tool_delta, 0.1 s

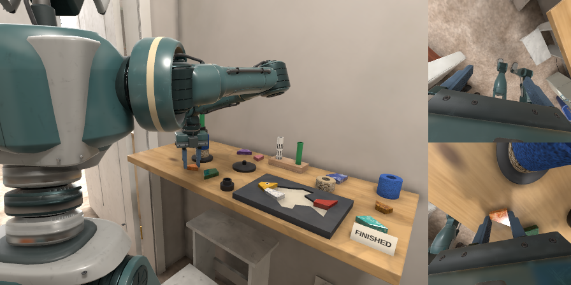R -80 336 852, 0 100 0, 96 0 28, 37. L -504 184 829, 0 100 0, 100 0 -5, 110. Base. Camera 357, 0 28 96, 100 -1 0

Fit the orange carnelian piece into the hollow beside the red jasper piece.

R500500493500500500493 B500500500
